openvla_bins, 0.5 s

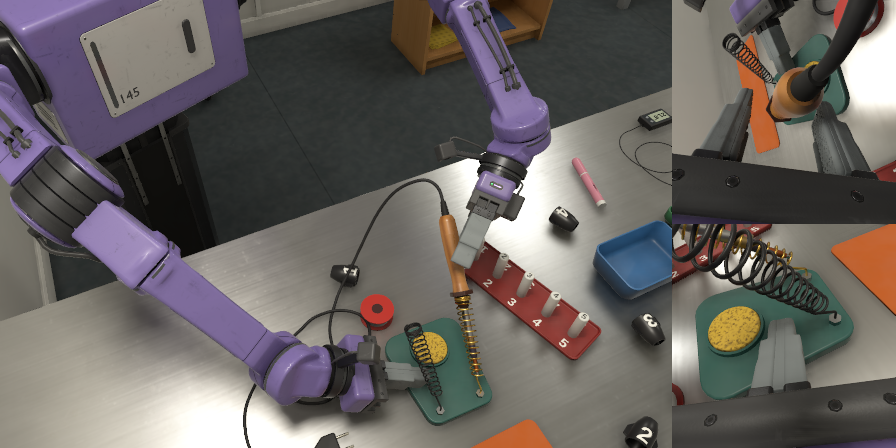R 119 224 831, 89 17 42, 14 77 -62, 0. L 184 49 829, -41 91 0, 16 7 98, 54. Base. Camera 822, -1 -62 -78

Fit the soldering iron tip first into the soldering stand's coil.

128 128 128 128 128 128 0 123 139 128 128 128 128 138 128 128 128
